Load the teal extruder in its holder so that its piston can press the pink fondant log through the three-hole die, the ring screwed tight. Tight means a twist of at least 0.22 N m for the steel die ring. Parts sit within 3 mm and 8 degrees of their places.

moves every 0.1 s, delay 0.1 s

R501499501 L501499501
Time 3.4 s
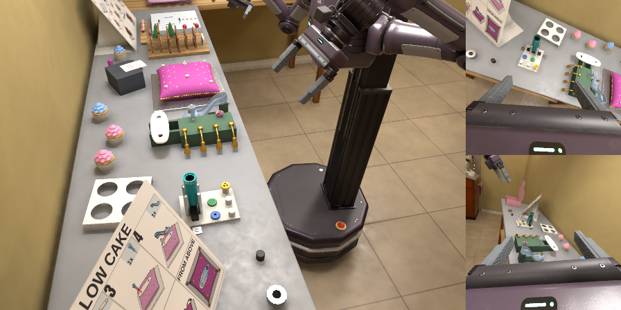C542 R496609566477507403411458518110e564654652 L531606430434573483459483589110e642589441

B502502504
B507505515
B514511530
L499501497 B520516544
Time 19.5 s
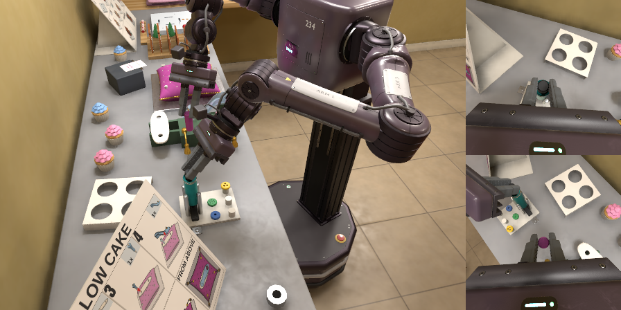C542 R469636442481585452407501537019e462576547 L472649402438573471458500591020e578603384

hold
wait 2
L500499501500500500514
L500499501500500500511
hold
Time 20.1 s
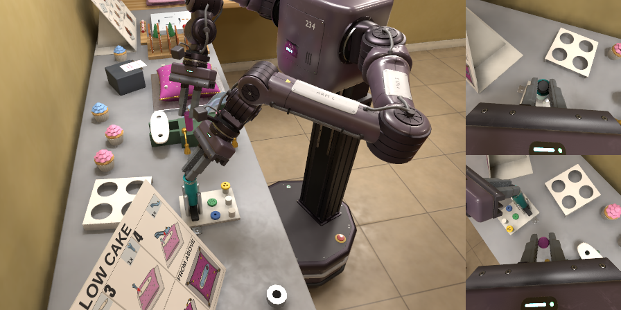C542 R469636442481585452407501537019e462576547 L472650402438573471458500591020e579604384

hold
hold
hold
L502497502
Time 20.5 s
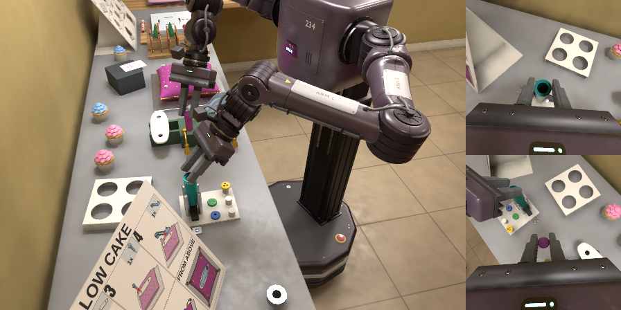C542 R469636442481585452407501537019e462576547 L471650402438573471458500591031e579604384

L505492503
L510489499500499500529
L519488492500496500500
L528491482499493500500
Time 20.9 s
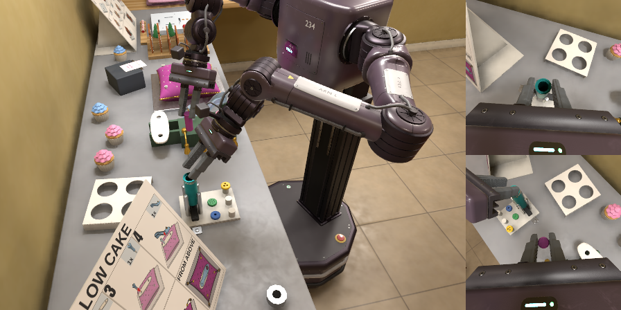C542 R469636442481585452407501537019e462576547 L473647402438573471457500590031e580603384

L534497471499491501500
L536502464499489501500
L537505461499488501500
R501499499 L537505462499487501500
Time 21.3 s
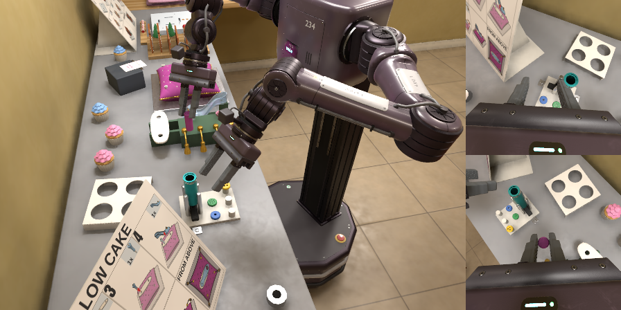C542 R469636442481585452407501537019e462576547 L487646390442572462446501584058e593602383

R502499495 L537504463499488501500
R504499488 L537504463499488501500
R507499478500500501500 L537504462499488501500
R509500467 L537504462499488501500
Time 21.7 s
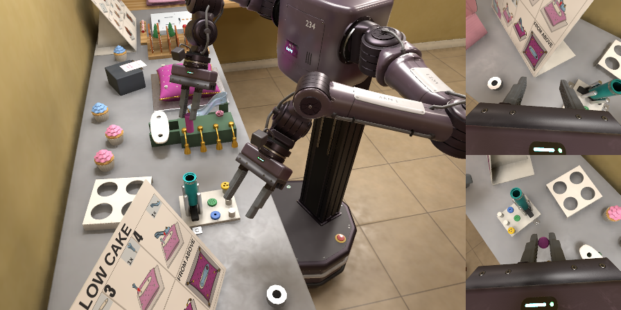C542 R470636439481585452407501537019e462576543 L504648373449570451431500572060e611601385

R511500459 L537504462499488501500
R512499458 L534507464498488501500
R511498464 L529514467498490501500
R508498473 L519523472499493501500
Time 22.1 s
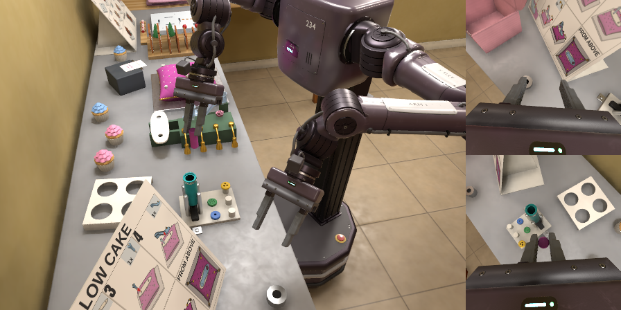C542 R474636422480586452407500537019e467575526 L520651356458569441419500558060e624599390

R505499483e511497481 L508530480500496500500
R503499491 L499533486500498500500
L495534490
L495529493
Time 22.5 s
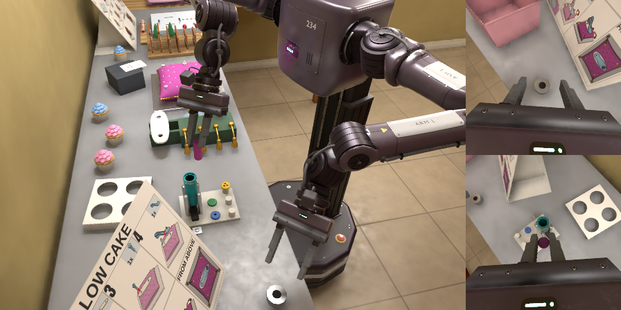C542 R477636412480585452407500537019e472574518 L525664345462568438415500552060e626600391

L496519497
L499509499499500500500
L500503501
hold
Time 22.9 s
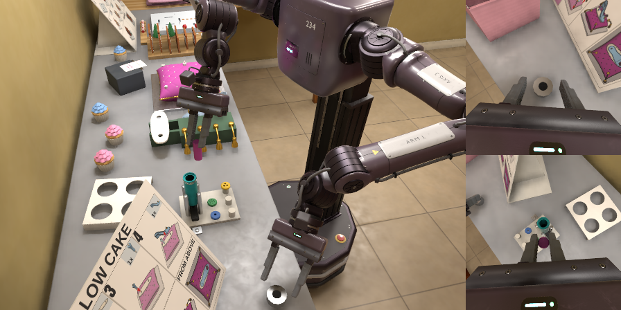C542 R477636412480585452407500537019e472574518 L523674342462568437414500552060e624602390

hold
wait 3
L500498502
L499498502
L499498501
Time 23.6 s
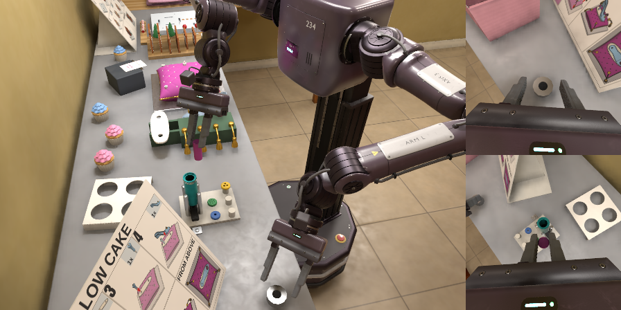C542 R477636412480585452407500537019e472574518 L523674342462568437415500552060e624602390

hold
hold
R498499496
R496499489
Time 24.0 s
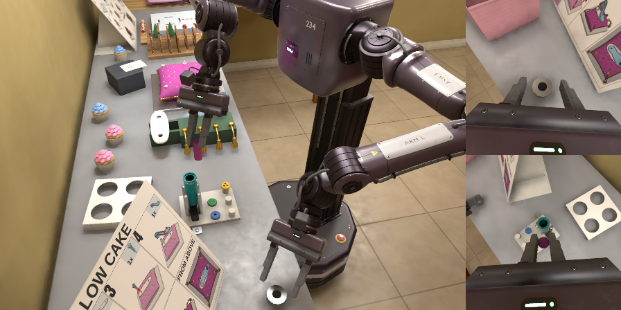C542 R477636412480585452407500537019e472574518 L522674342462568437415500552060e623602390

R494500484
R493501482
R493503483
R494504487500500500500
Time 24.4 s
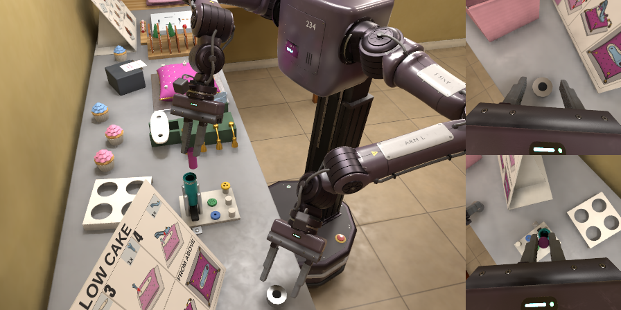C542 R474637404480585452407500537019e475574512 L523674342462568437414500552060e623602390

R496505493
R499505498
R500505500
R500507501
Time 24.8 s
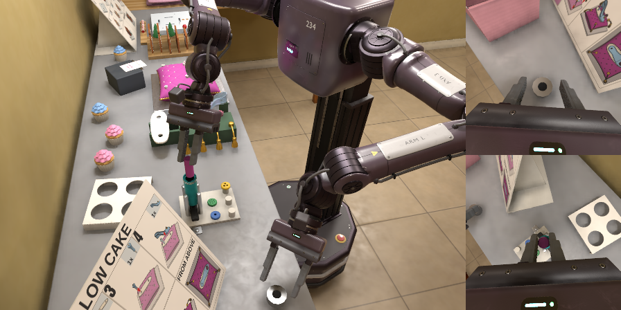C542 R473639401481586452407500537019e478576508 L523674342462568437415500552060e623602390

R500510502
R501512502
R501515502
R501517502
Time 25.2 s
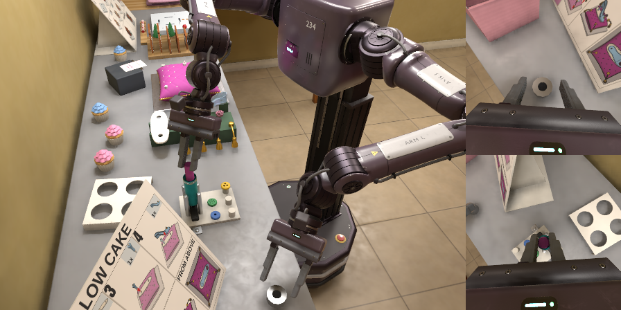C542 R473644400481586452407500537019e477578508 L523674342462568437415500552060e623602390

R500514502
R501509502
R501504502
hold
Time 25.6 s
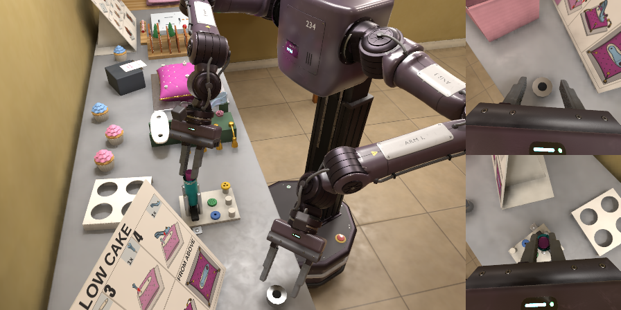C542 R473650401481586452407500537019e476582508 L522674342462568437415500552060e623602390

hold
R500499502500500500510 L500500501500502500500
L500502500500504500500
L499504499500507500500
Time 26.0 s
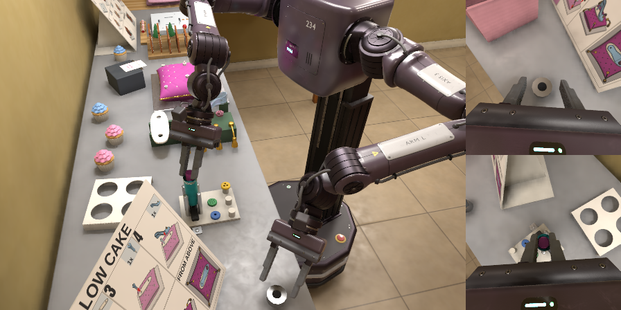C542 R472650401481586452407500537019e476582508 L522674342461568438416500554060e624602390

L498506498500509500500
L499509499500508500500
L499511500500505500500
R501495503 L500511501500503500500
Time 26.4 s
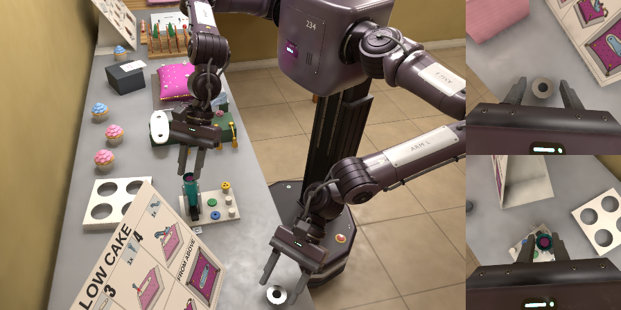C542 R473650401481586452407500537029e476582508 L522678341454568443422500563060e625602390

R503491507499500500509 L500510501500501500472
R510488513498499500500 L501505501
R518488519496498501500
R528495524493497503500
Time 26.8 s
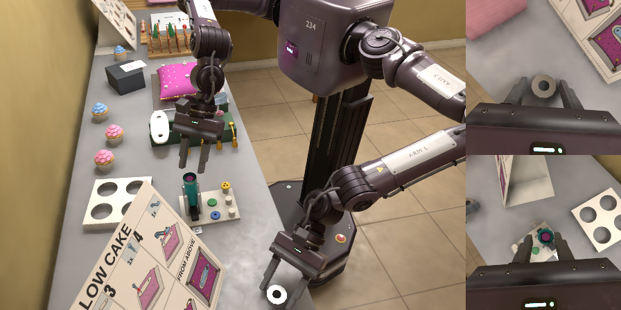C542 R475647404481584450407500536038e474580511 L522682341454568444423500564050e625603390

R534505526490496503500
R535513525490495503500
R531519522491495503500
R523526516494497502500
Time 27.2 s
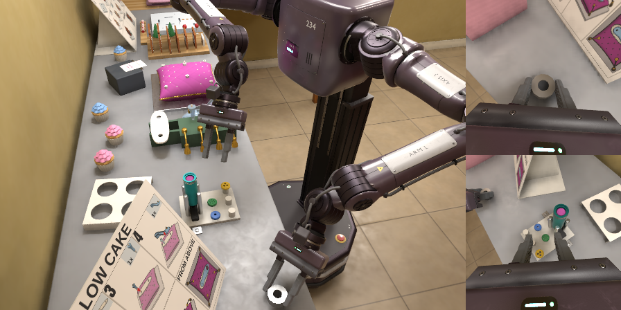C542 R489650415480576438405500530038e467582521 L522682341454568444423500564041e625603390

R513532510496498501500e496516502 L500498501
R506534505 L500494501
R502531503 L500487502
R501522502 L500476502
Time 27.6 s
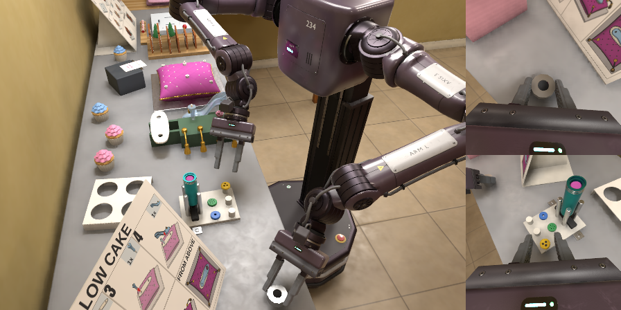C542 R494664418481572433404500528038e465589523 L522680341454568444423500564041e625602390

R500513502 L501466501
R500505502 L500459501
L500454502
L497454506500501500500
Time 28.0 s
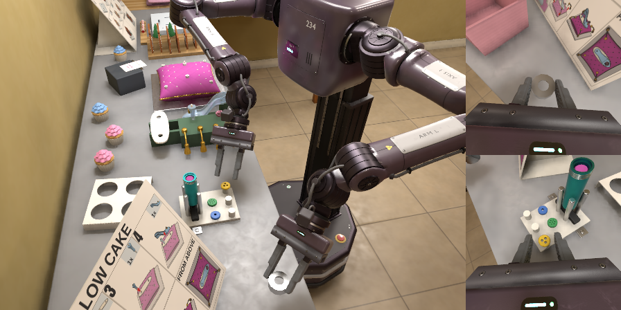C542 R494669418481572433404500528038e465593523 L522665341453568444423500564041e628600392

L492457513500502500500
L484468525500503500500
L476480537500505500500
L472487542500506500500e475503489
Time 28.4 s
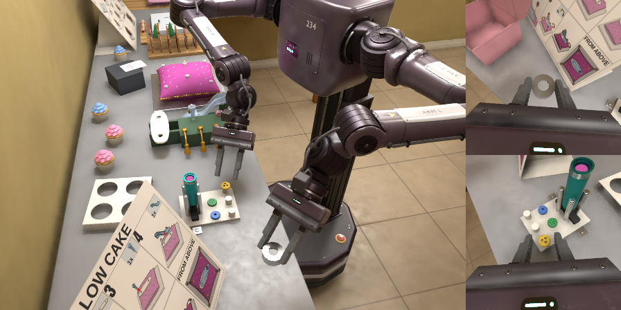C542 R494669418481572433404500528038e465593523 L516649349451568446426500567041e627599391

L472490543500506500500e473502489
L475491538499505500500e473501489
L480494532500504500500
L486494523500503500500
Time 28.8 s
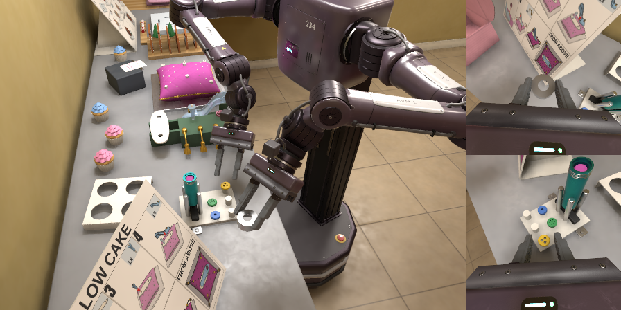C542 R494669418481572433404500528038e465593523 L505646366447568450431500573041e616600387

L492496515500502500500
L497498507
L500499503
hold
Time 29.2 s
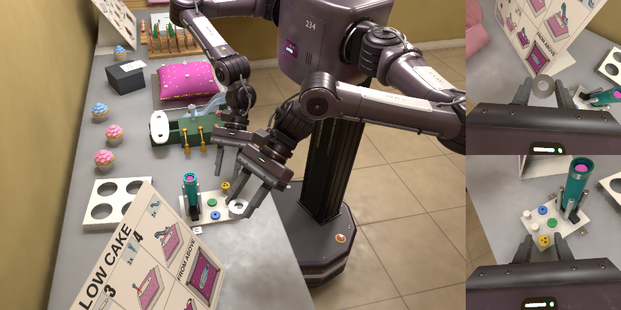C542 R494669418481572433404500528038e465593523 L501644371446568451433500574041e611600385

hold
R500502500
R499505498
R499509496
R499510496
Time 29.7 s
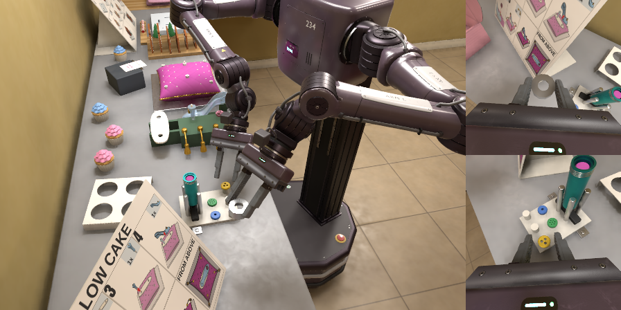C542 R494671417481572433404500528038e465594522 L501645371446568451433500574041e611600385

R500509498
R501507501
hold
R500500501
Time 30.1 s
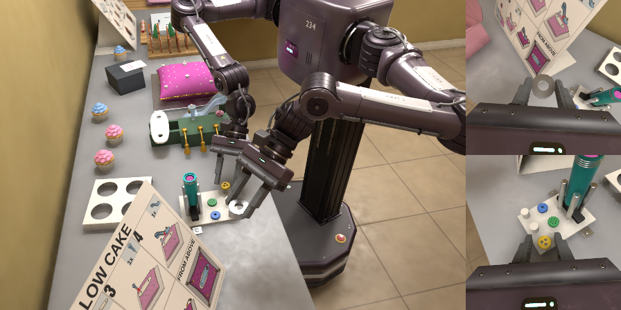C542 R494675416481572433404500528038e466596521 L501645370446568451433500574041e611600385

hold
R500499501500500501482
hold
hold
R501499502
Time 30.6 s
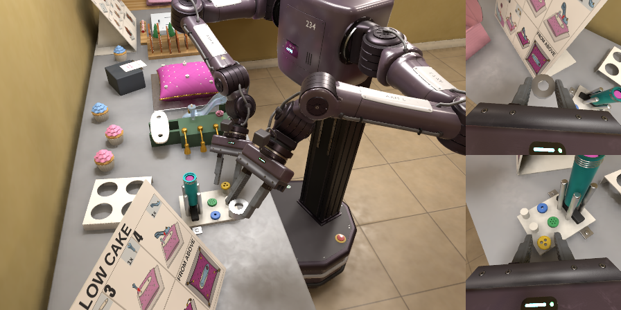C542 R494675416480572433404500528038e466596520 L501645370446568451433500574041e611600385

hold
hold
R500496501500500500495
R500491501
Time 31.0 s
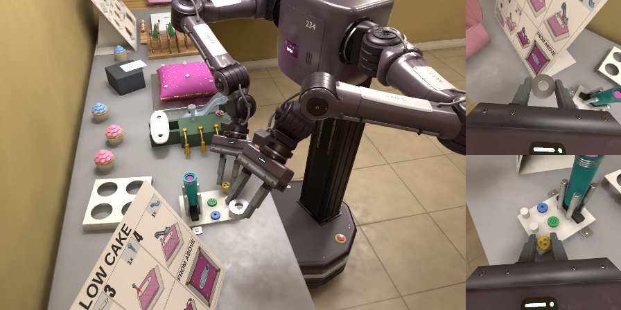C542 R494675416480572433404500528025e466596520 L501645370446568451433500574041e611600385

R500482501
R501472502
R501462502
R500456501e502476503
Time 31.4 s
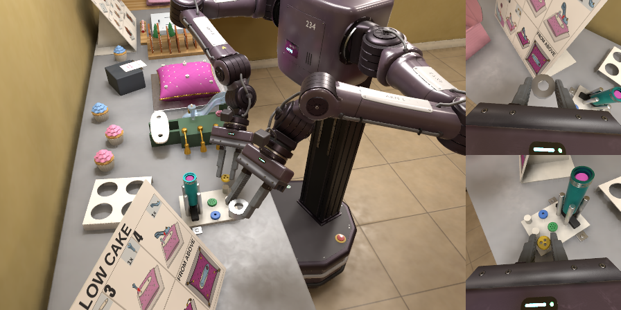C542 R494665416481572433404500528025e465593521 L501645370446568451433500574041e611600385

R494456500500501500500
R484460498500503500500
R473472496500505500500
R467487495500506500500
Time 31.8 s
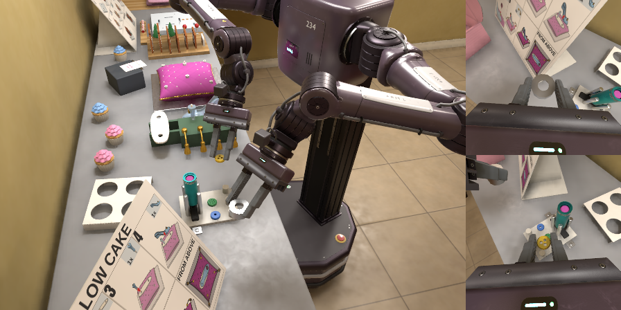C542 R489647415479572434405500531025e466583524 L502644370446568451433500574041e611600385

R470497495500505500500
R479500497499503500500
R489500499499502500500
hold
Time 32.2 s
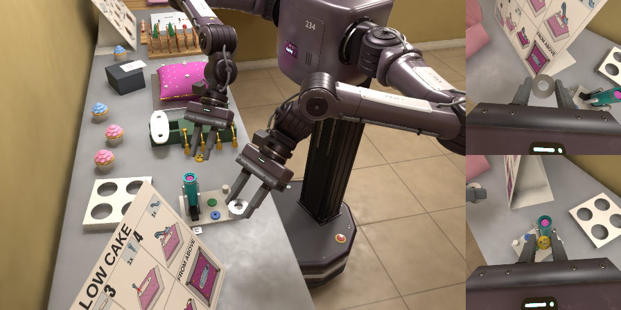C542 R477646412475572435407500537025e465583525 L501645370446568451433500574041e611600385

hold
hold
hold
R498499497
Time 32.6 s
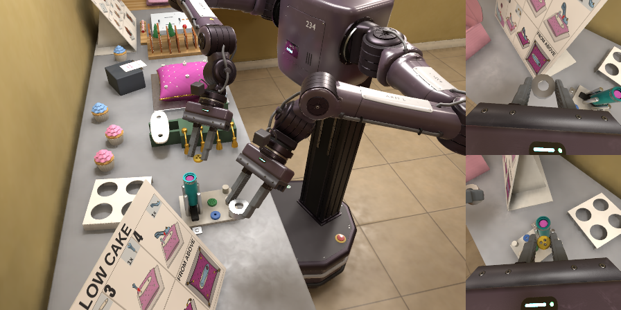C542 R477646412474572435407500537025e465583525 L501645370446568451433500574041e611600385

R496499491
R494499486
R493500483
R494501484
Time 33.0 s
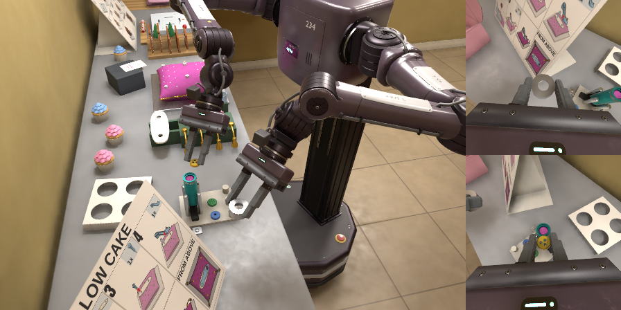C542 R475646407474572436407500537025e467583522 L501645370446568451433500574041e611600385

R494501487
R496502491
R498502495
R499503499
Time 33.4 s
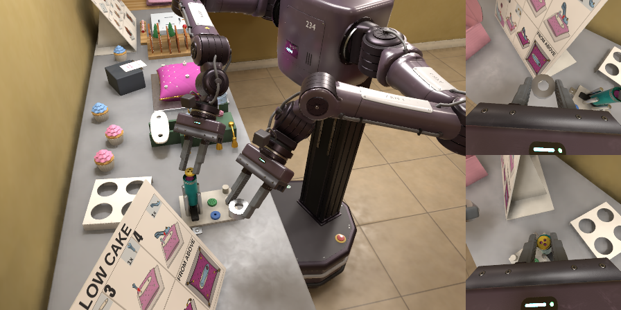C542 R473648401474572436407500537025e469585518 L501645370446568451433500574041e611600385

R500504501
R500504501
R500503501
R501503502
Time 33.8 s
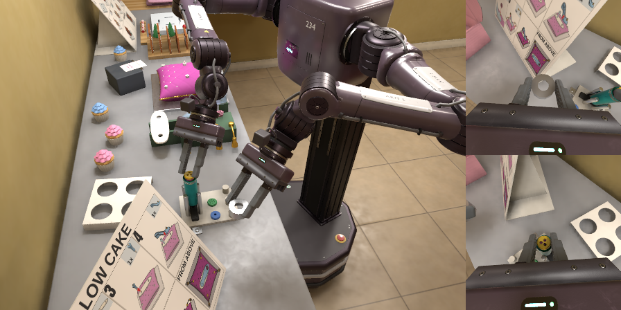C542 R472650401474572435407500537025e469586517 L501645371446568451433500574041e611600385

R501502502
hold
hold
R500500501500500500514
R500500501500500500511
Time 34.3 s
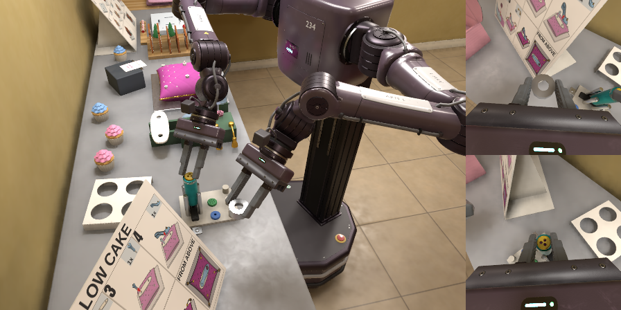C542 R472651401474572435407500537025e469586517 L501645370446568451433500574041e611600385

R501500502
hold
R500498502
R501494504
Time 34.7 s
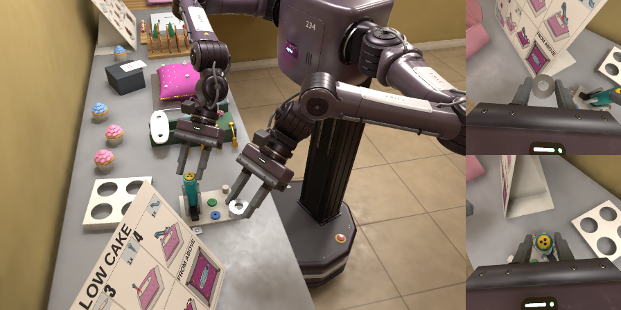C542 R473651401474572436407500537039e469586517 L501645370446568451433500574041e611600385

R502490507
R502485515
R500481525e493488519
R497481535499500500500e489489530
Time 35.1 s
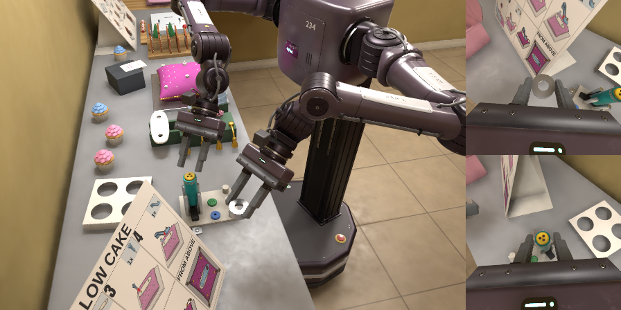C542 R473646405474572435407500537036e468584520 L501645370446568451433500574041e611600385

R493484543e487492540 L500499503
R491486547499500501500e489494542 L498499506500501500500
R491486547499500501500e491496545 L496499511500503500500
R492486547499500500500e494497547 L493498520500505500500
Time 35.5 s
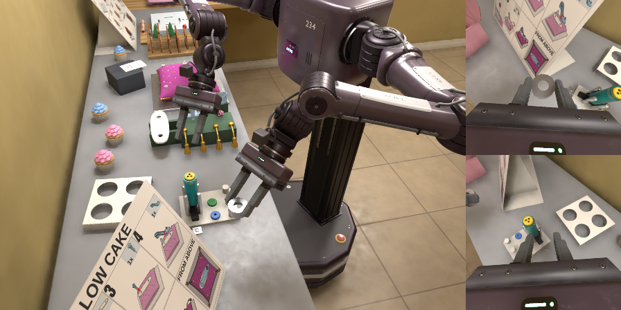C542 R470639424473570434407500537036e462580536 L501645372445568452434500575041e611600385

R492486547499500500500 L489498529500506500500
R491486547499500501500 L485498538500508500500
R491486546 L482498544500509500500
R492488541499500500500 L481499546500510500500
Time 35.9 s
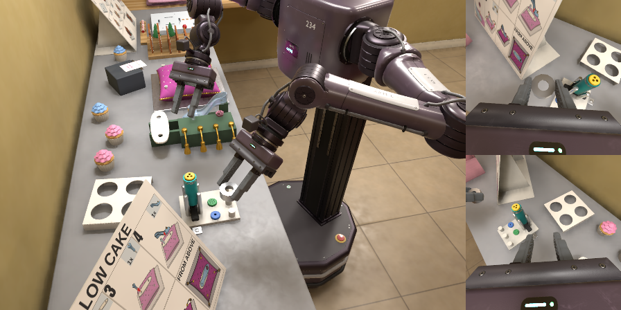C542 R466633444473569433407500537036e461579558 L495644385440568458442500582041e605601384

R494490533 L481498545500510500500
R496493523 L485499540500509500500
R498496514500500500500 L488499532500507500500
R500498506 L492499522500505500500
